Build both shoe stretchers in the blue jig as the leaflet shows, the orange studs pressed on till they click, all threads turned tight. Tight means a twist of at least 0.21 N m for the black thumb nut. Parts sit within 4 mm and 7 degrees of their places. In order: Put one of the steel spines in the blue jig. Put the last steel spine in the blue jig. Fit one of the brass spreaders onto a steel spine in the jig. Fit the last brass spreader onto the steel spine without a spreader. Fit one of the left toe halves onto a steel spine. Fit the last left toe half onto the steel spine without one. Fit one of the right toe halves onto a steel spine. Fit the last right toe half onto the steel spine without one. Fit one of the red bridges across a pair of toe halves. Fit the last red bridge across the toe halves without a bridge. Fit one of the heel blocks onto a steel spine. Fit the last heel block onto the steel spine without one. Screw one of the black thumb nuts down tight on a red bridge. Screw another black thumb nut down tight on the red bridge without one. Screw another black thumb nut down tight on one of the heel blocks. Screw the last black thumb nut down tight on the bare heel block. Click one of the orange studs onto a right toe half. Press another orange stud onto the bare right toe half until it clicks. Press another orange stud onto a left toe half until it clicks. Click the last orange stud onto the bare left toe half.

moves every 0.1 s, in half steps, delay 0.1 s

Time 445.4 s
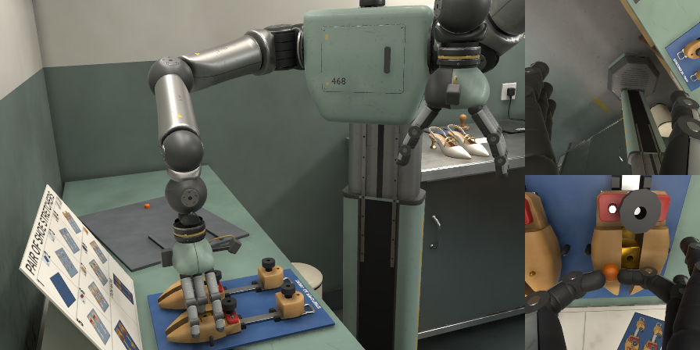C517 R462633471501600496538496408011t500484628i523577645m500512630r477578645e447530538 L573557446501600500411501545126t500576645i523426647m500426647r477426647e638468476

R497502499500500500500m500465470
hold
hold
hold
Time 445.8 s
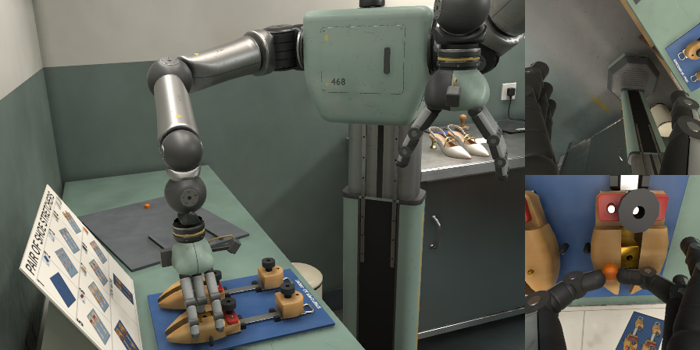C517 R462633471501600496538496408010t500484628i523578645m500512631r477578645e446529539 L572557445501600500411501545126t500576645i523426647m500426647r477426647e638468476

L502498506
hold
Rt500518488m500472479
Rt500506497m500490495
